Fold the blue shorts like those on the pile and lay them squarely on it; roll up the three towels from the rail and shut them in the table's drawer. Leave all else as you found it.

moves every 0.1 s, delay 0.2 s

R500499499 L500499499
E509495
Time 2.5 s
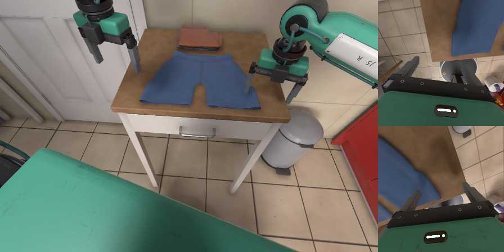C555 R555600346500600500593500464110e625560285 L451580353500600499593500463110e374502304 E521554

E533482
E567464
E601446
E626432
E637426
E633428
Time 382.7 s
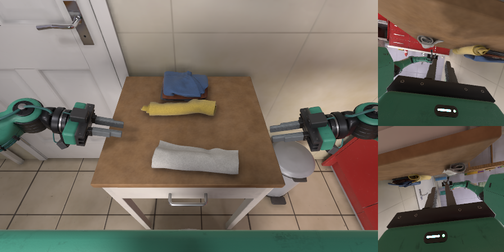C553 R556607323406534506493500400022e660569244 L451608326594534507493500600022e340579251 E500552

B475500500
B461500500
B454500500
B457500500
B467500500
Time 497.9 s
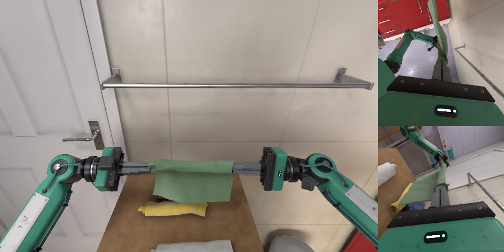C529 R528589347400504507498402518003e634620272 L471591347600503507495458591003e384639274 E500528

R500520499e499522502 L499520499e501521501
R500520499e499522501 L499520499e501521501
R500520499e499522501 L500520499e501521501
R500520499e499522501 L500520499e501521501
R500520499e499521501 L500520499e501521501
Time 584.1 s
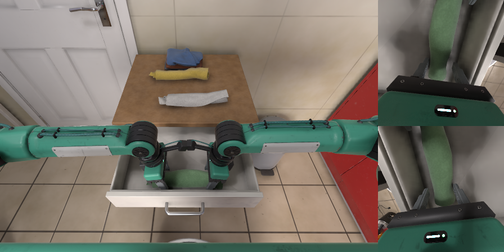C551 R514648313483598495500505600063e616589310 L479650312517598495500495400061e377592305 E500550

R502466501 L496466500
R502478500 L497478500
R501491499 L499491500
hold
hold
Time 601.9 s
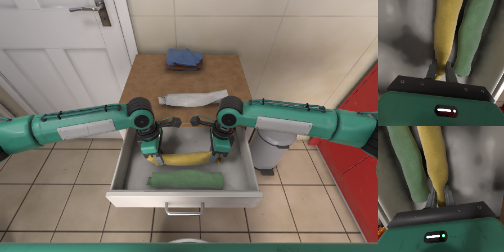C551 R518650332483598486500514599019e616587311 L473651330517598487500486401022e377590306 E500550

R500504501 L500504501
R500503501 L500504501
R500502501
L500501500
hold
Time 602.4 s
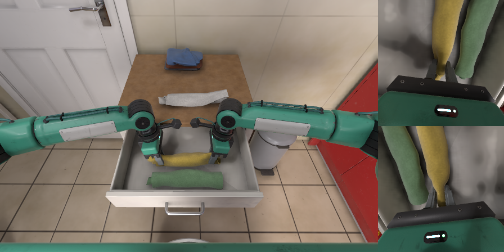C551 R518652332483598486500514599019e616587311 L473653331517598487500486401022e377590306 E500550

hold
R500499499500500500537 L500499499500500500534
R500498499
R500497499 L500498499
R500496499 L501497499
L501496499
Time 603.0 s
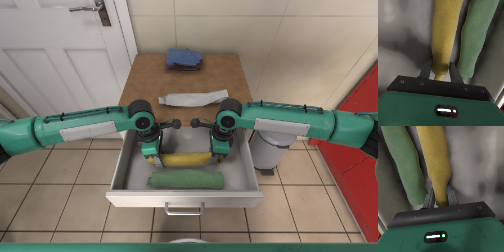C551 R518652332483598486500514599040e615587311 L473653331517598487500486401054e377590306 E500550

R500497499
L500498500
hold
hold
L500499499
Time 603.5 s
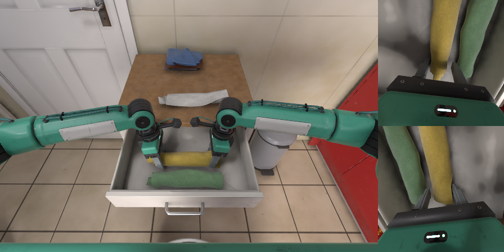C551 R518651332483598486500514599056e616587311 L474652331517598487500486401056e377590306 E500550

hold
R500499500500500500508 L500498499500500500506
R500496501 L500495500
R501491502 L499491501501500500500
R501484504501500500500 L499484502
R501479505502500500500 L499479503502500500500e500488504
R502476505502500500500 L500476503e498486504
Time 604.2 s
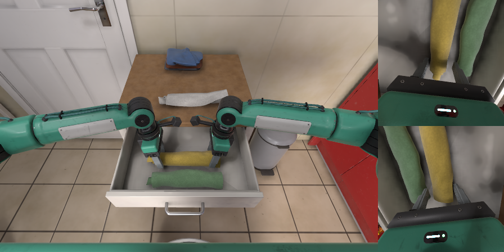C551 R518649333483598486500514599064e616585311 L473650331517598487500487401062e377589306 E500550

R502475504502500500500 L501476502502500500500
R502476502502500500500 L502476501502500500500
R502476501502500500500 L502476501502500500500
R502481501502500500500 L502481501
R501487500 L502488500501500500500
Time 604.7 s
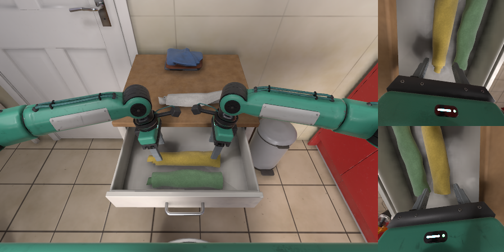C551 R518638335483598490500510599064e617581312 L474639333518598490500490400062e376583308 E500550

L501494499
R500497499 L500497499
hold
hold
R501495500500500500512 L501495500500500500518
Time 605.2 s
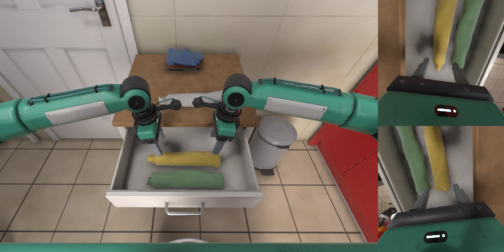C551 R519632336483598491500509600064e618578312 L474634333518598492500492400062e377581309 E500550

R501489502501500500500 L502489501
R501480505 L503480504501500500500
R502473508502500500500 L504473508502500500500
R503467514e500481504 L507468513502500500500
R504465519502500500500 L509466518502500500500
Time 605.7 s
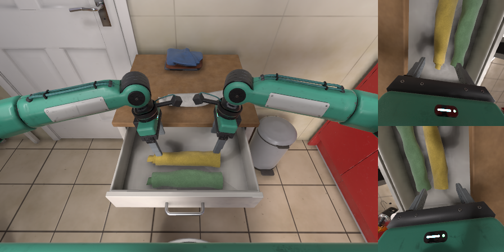C551 R519628337483598492500508600076e618576312 L475629334518598492500492400080e377579310 E500550

R504467525502500500500 L510467523502500500500
R505472530502500500500 L511471528503500500500
R506476536502500500500 L512475534e520484515
R507479540502500500500 L513479538502500500500
R506485543502500500500 L512485540502500500500
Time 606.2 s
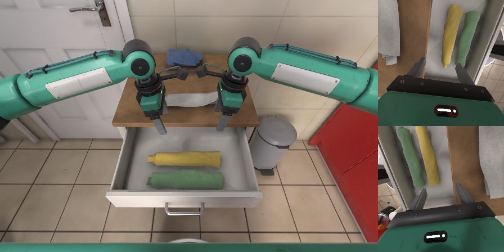C551 R521612348483598495500505600076e617567315 L479613345518598496500496400080e384571316 E500550

R506492543502500500500e486494509 L512491540503500500500
R505498542502500500500e485496509 L510496541
R504499541502500500500e484497509 L509498541
R503501537502501500500 L507500537502500500500
R503501531502501500500 L506500531
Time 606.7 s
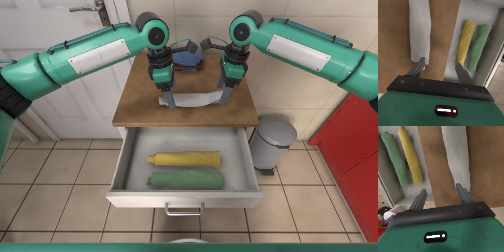C551 R524606370483598498499502600076e611563319 L485607366518598498500498400080e396566322 E500550

R502501522 L504500521
R501500513 L502500512
R500500505 L501500505
hold
R500499499
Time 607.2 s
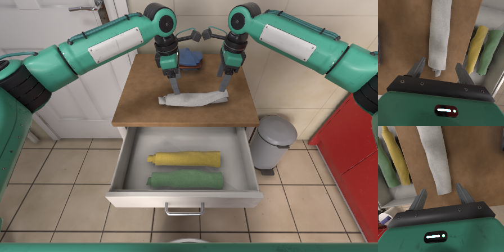C551 R526606385482598499500501600076e604562322 L488607381517598499500499400080e404565326 E500550

hold
R499499499500500500490 L499500499500500500494
R499501500 L499501500
R500503501499500500500 L499503501499500500500
R500507502497500500500 L499507502497499500500
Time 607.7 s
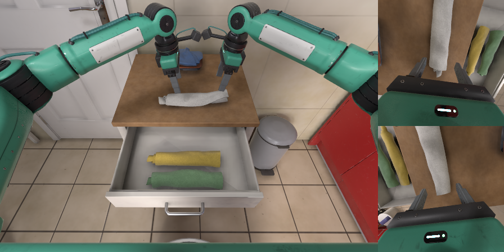C551 R525606386482598500500500600066e604563322 L488607381517598500500500400074e405565326 E500550

R500510503495500500500 L499510504495499500500
R500513503494500500500 L499513504494500500500
R500514502494500500500 L499514503494501500500
R500515500495500500500 L499515502495500500500
R499516499496500500500 L500515500496500500500e509505502
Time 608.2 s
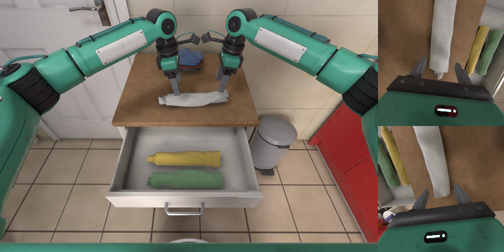C551 R526612387482598491500509600066e599566324 L488613383517598491500491400074e409568327 E500550

R499516499497500500500 L500516499497500500500
R500516498497500500500 L500515499498500500500
R501516497497500499500 L500515498498500500500
R500514497 L500514497498500500500
R499510498499500500500 L499511497498500500500
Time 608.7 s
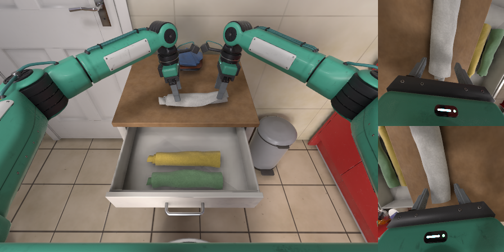C551 R526621387482597485500516599066e597570324 L488622384517597486500485401074e411571327 E500550

R499506498 L499506497
R500502498
hold
hold
hold
